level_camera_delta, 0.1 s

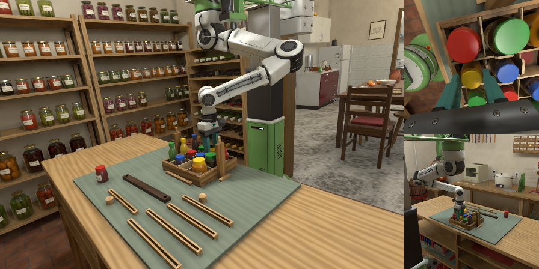R 9 343 905, 0 100 1, -74 0 -68, 42. Base. Camera 430, -3 29 96, 100 9 0

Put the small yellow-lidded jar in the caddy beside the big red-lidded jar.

R500501500500500500509 B500500500
